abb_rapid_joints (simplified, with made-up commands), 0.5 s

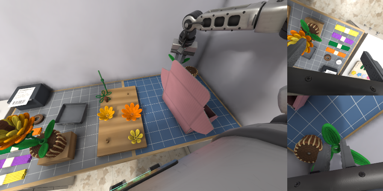R joints 107 57 -123 81 -82 67 -123, 514 -402 942, 12 -4 -99, 60 80 4, 19. L joints 25 114 1 124 -56 99 -149, 266 360 1156, 0 0 -100, 0 100 0, 110. Torso joints 433. Base. Head -22 52. Camera 110 -29 1300, 57 -24 -78, -38 -92 0
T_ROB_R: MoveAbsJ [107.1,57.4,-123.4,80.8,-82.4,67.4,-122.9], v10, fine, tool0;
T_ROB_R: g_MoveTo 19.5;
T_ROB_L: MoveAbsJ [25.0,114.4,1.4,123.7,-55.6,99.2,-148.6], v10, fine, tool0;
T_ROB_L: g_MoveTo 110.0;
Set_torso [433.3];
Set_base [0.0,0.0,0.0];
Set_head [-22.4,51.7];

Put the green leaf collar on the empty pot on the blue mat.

T_ROB_R: MoveAbsJ [101.5,61.4,-122.4,76.4,-88.7,60.7,-135.8], v150, fine, tool0;
T_ROB_R: g_MoveTo 15.2;
T_ROB_L: MoveAbsJ [24.9,114.5,1.7,123.6,-55.5,99.3,-148.7], v10, fine, tool0;
Set_torso [432.3];
Set_base [-0.2,0.0,0.0];
Set_head [-22.4,51.6];
